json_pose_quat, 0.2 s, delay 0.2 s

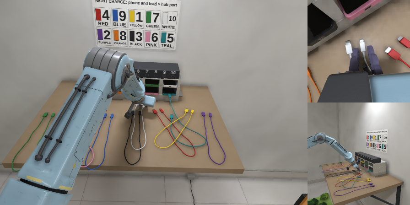R 794 87 21, 60 5 -80, 7 -100 -1, 19. Camera 15 -242 609, 78 27 -56, 36 -93 5
{"arm": {"position": [0.794, 0.087, 0.021], "rotation": [0.015, -0.947, -0.032, -0.318], "gripper": 0.019}}

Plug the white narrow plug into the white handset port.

{"arm": {"position": [0.800, 0.088, 0.014], "rotation": [0.014, -0.947, -0.032, -0.319]}}
